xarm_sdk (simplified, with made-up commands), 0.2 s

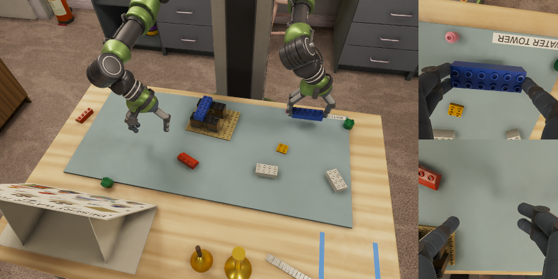R 539 -171 96, 0 0 -100, 12 -99 0, 78, tips 0 -48 145, 12 47 146, -12 47 146. L 360 301 71, 0 0 -100, -2 100 0, 89, tips 0 52 145, 12 -54 147, -12 -54 147. Base. Camera 1065 198 816, -57 -20 -80, -24 97 -6
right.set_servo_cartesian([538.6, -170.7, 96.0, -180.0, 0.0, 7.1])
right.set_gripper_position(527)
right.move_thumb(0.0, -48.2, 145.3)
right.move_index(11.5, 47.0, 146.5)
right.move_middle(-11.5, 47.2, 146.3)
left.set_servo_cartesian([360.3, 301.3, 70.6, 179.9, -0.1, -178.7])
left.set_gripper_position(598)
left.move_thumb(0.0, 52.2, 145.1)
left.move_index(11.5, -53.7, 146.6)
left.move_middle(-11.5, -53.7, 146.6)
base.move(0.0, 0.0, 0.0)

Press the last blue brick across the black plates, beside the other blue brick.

right.set_servo_cartesian([538.3, -170.4, 96.0, -180.0, 0.0, 7.1])
right.set_gripper_position(531)
right.move_thumb(0.0, -48.3, 145.2)
right.move_index(11.5, 47.4, 146.5)
right.move_middle(-11.5, 47.6, 146.3)
left.set_servo_cartesian([359.5, 301.5, 70.9, 179.9, -0.1, -178.7])
left.set_gripper_position(500)
left.move_thumb(0.0, 13.2, 138.9)
left.move_index(11.5, -20.6, 143.7)
left.move_middle(-11.5, -21.2, 143.7)
